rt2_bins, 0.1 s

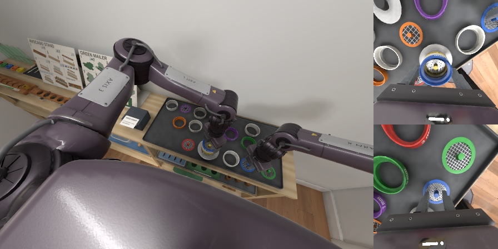R 392 -214 26, 0 0 -100, -82 -57 0, 32. L 401 -1 91, -1 0 -100, -71 -71 1, 80. Base. Camera 121 23 670, 50 19 -84, 35 -94 0

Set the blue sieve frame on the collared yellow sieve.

0 128 128 128 128 128 128 237 129 128 128 129 127 128 34 128 128 128
